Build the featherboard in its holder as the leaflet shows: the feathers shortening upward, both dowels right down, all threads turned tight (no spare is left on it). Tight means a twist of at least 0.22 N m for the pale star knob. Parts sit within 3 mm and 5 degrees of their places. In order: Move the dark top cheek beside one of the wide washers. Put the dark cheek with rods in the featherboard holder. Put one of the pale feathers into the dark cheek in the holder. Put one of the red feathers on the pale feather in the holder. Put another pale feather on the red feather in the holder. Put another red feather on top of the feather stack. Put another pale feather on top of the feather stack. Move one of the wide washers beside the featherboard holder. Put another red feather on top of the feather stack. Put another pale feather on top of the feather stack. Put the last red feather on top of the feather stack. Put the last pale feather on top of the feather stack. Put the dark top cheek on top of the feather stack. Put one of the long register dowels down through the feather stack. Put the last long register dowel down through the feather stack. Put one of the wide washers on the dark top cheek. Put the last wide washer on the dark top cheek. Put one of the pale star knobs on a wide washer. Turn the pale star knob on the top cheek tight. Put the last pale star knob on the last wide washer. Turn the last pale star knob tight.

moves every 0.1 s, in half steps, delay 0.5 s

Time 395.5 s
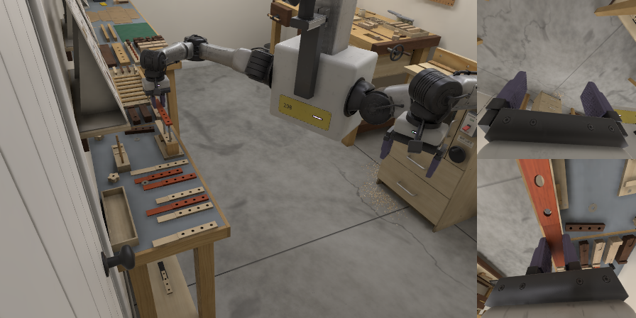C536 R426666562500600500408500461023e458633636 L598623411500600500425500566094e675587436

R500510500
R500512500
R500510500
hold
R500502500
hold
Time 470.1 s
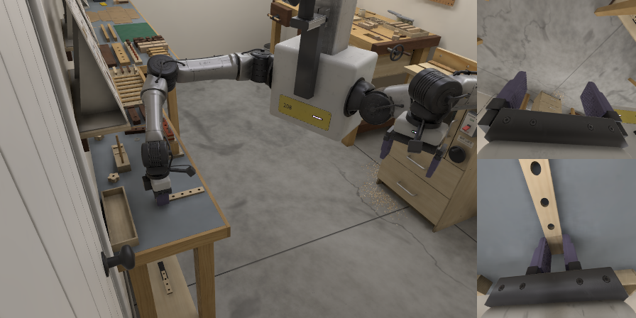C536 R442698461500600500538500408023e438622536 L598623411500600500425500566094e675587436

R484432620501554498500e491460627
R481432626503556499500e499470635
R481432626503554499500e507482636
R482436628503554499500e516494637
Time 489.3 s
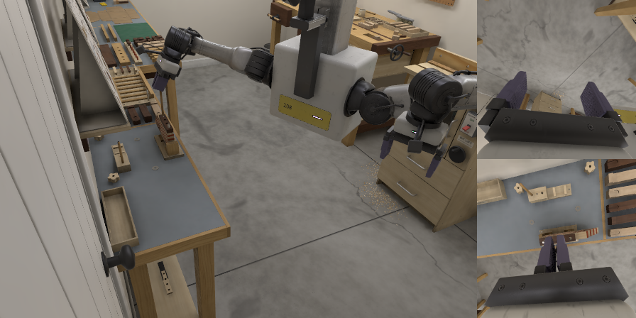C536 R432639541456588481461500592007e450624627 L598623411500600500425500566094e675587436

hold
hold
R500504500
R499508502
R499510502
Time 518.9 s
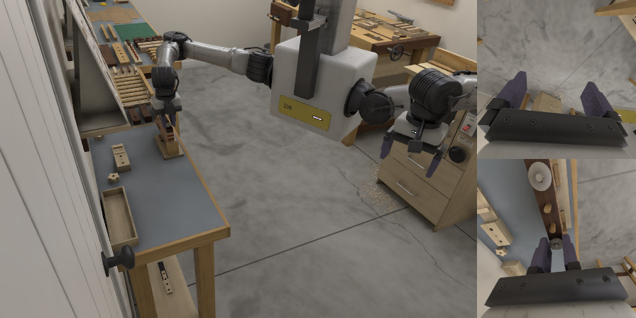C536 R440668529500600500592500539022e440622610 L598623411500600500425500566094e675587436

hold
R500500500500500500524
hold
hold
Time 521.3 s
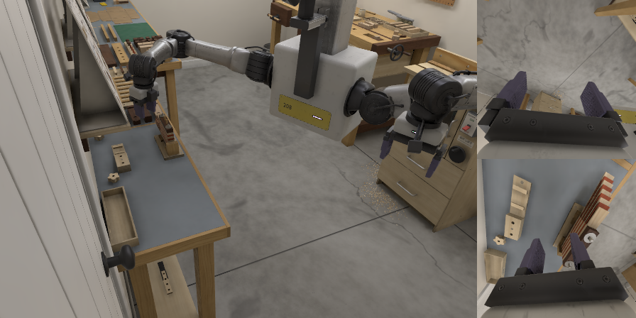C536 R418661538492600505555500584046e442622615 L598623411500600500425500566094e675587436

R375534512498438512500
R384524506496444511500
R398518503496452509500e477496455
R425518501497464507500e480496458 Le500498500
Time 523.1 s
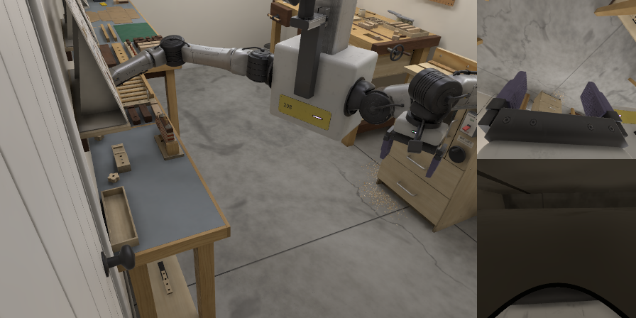C536 R364686551477596485446500584046e438626607 L598623411500600500425500566094e675587436

hold
hold
hold
R500500500500498500460
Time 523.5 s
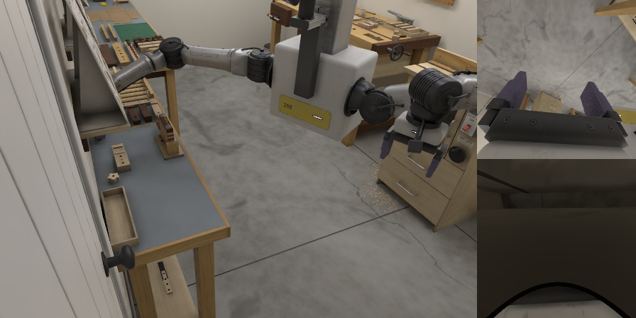C536 R365694551477596485446500584046e438628606 L598623411500600500425500566094e675587436

R500500500500498500460
R500500500500500500460
hold
R500500500500500500464
hold
R502490501
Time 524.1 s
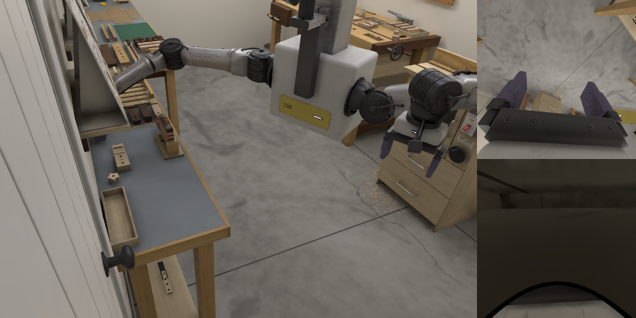C536 R364696551477596485446500584046e438629606 L598623411500600500425500566094e675587436

R504474500500504500500
R509466499500508500500
R518470498500514500500
R525486497500518500500
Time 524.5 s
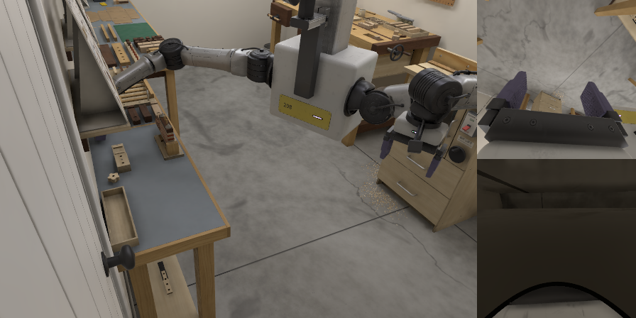C536 R364696551477596485446500584035e438629606 L598623411500600500425500566094e675587436

R529504498500520500500
R524520499501518498500
R513528499
R505522498500504500500
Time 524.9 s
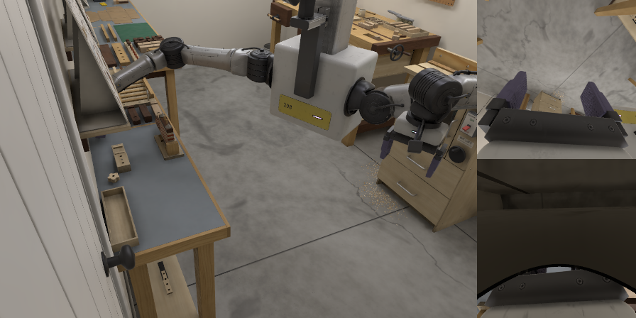C536 R365693551476596485447500585035e438628607 L598623411500600500425500566094e675587436

hold
R502504501
hold
hold
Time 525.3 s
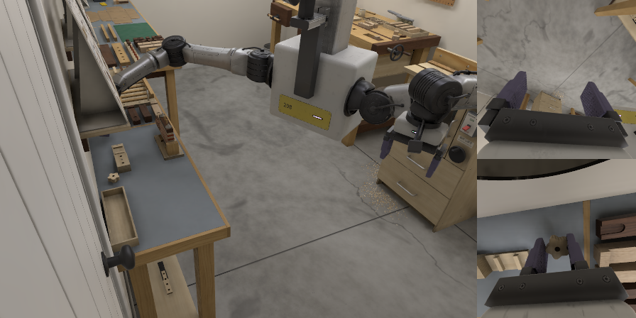C536 R371692550475596489460500591035e440628610 L598623411500600500425500566094e675587436

R498502499
R498506499
R500508500
hold
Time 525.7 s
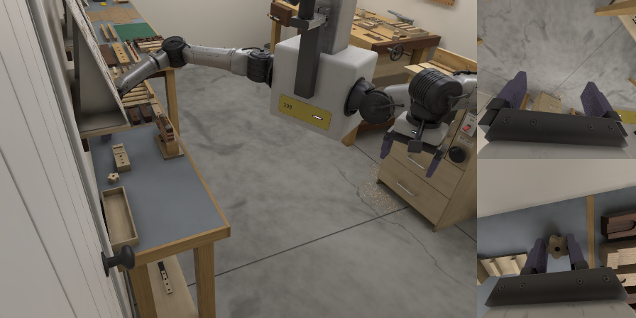C536 R371695550475596489461500592035e440629610 L598623411500600500425500566094e675587436

R500502500
hold
hold
R500500500500500500511
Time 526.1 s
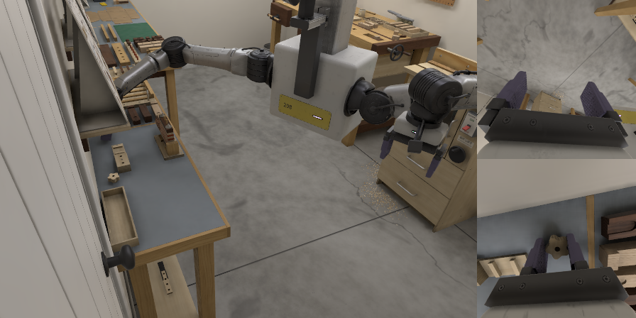C536 R371696550475596489461500592035e439629610 L598623411500600500425500566094e675587436

hold
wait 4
R500492500500502500500
R500472500501504498500
R500456500502512494500
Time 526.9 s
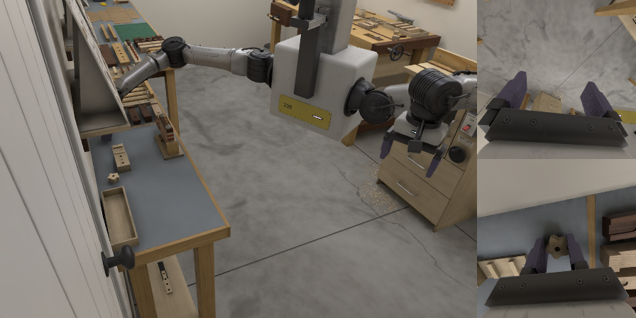C536 R371696550475596489461500592039e439629610 L598623411500600500425500566094e675587436

R499452502504526489500
R500458504505540482500
R500462504503554475500e486482469 Le499500502
R501470503502560473500
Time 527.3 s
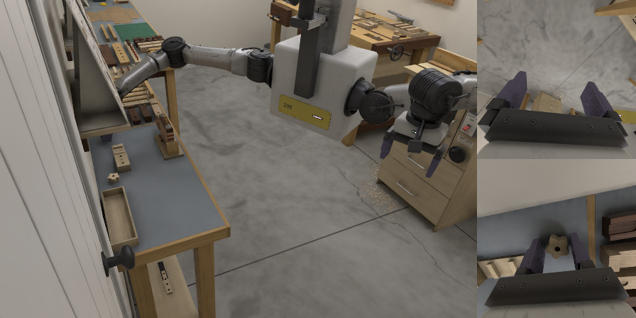C536 R371696550475596489462500592046e440629610 L598623411500600500425500566094e675587436

R500478500501556475500
R502494501501544481500
R502510501499530487500
R501516503498516493500
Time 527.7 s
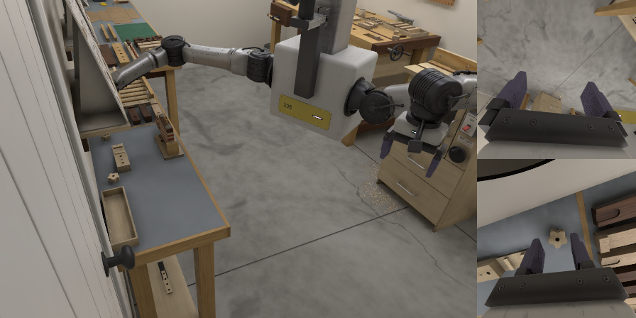C536 R371687551480598495478500597046e439627608 L598623411500600500425500566094e675587436

hold
hold
R500500500500500500500
hold
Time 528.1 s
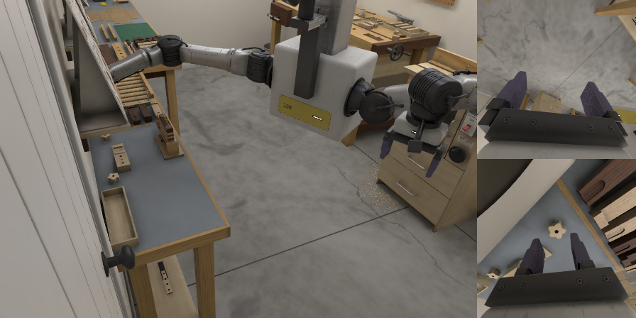C536 R371682551497600500516500599046e436625602 L598623411500600500425500566094e675587436

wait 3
R501528498
R501552498
R502558501
R502540501
R500522500
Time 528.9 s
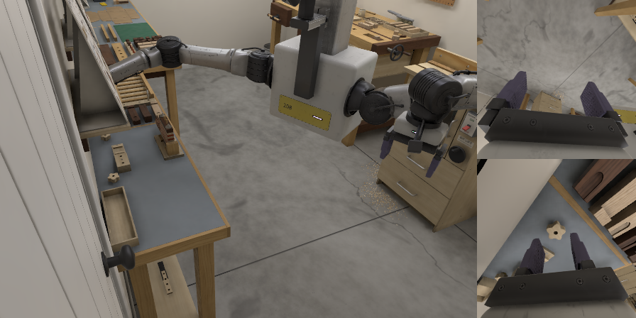C536 R372684551500600500523500597046e436625600 L598623411500600500425500566094e675587436

hold
hold
hold
R500500500500500500460
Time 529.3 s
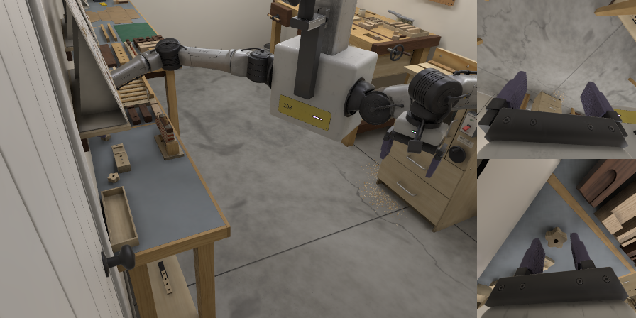C536 R372691551500600500523500597046e435628599 L598623411500600500425500566094e675587436

R499500502500500500460
R500500500500500500460
R500500500500500500460
hold
hold
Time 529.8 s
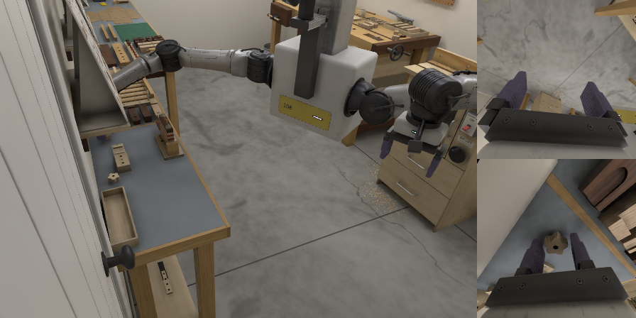C536 R372695551500600500523500597046e435629599 L598623411500600500425500566094e675587436

R502492501
R509476499500498500500
R526466499500492500500
R549468500500484500500
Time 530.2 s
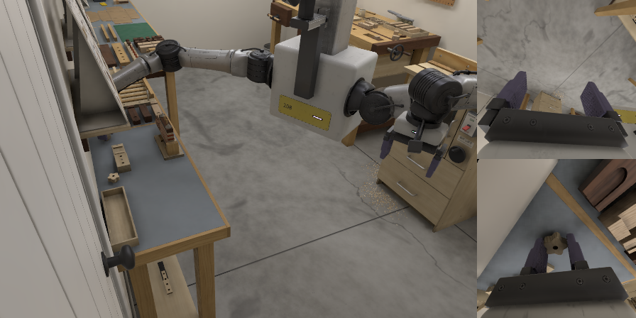C536 R372695551500600500523500597035e435629599 L598623411500600500425500566094e675587436

R577468500500474500500
R601462499501466498500
R613450497501458498500
R614440495501454498500
R603428495501450498500
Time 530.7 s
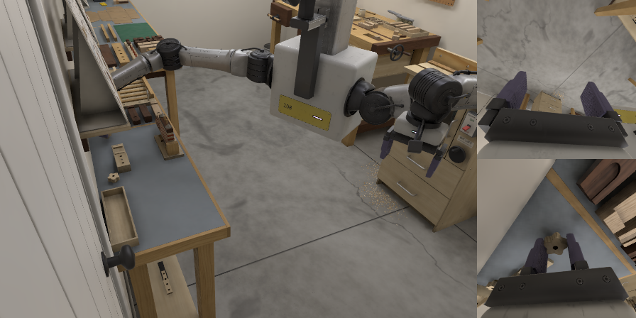C536 R374691551500600500521500598035e436627602 L598623411500600500425500566094e675587436

R587414497501448498500
R572410498499446497500
R558420499501446498500
R555438498501446498500
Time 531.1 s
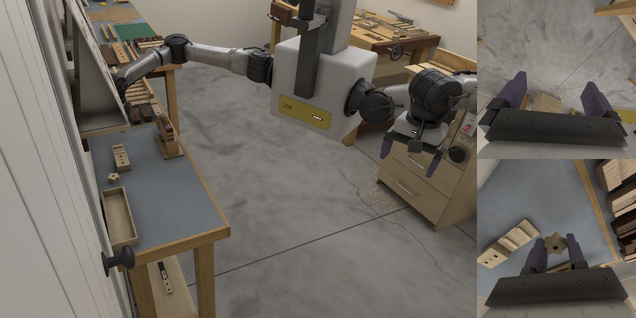C536 R393683551499600500498500600035e442626615 L598623411500600500425500566094e675587436

R559458497501446498500
R565482497501446498500
R567504498500450500500
R555518498500462500500
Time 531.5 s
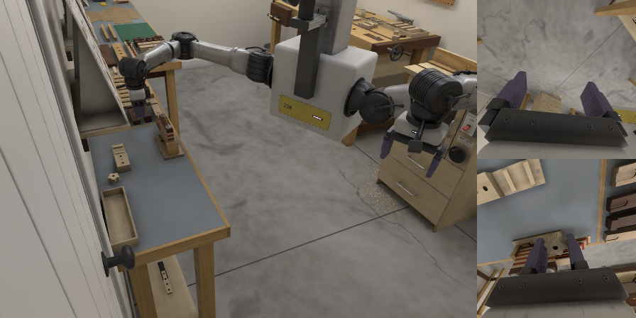C536 R409669550499600500468500595035e447626623 L598623411500600500425500566094e675587436

R533526498501478498500
R513522499501490498500
R504512500
hold
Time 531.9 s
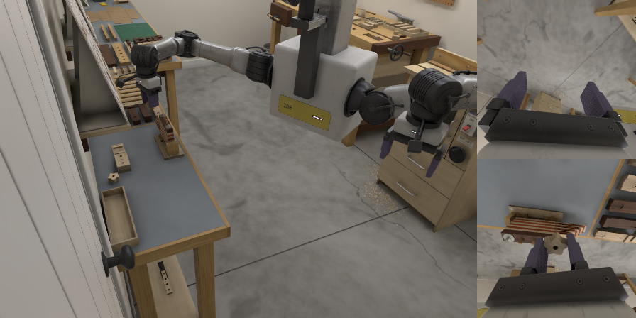C536 R423658550500600500431500572035e449626626 L598623411500600500425500566094e675587436

hold
hold
hold
hold
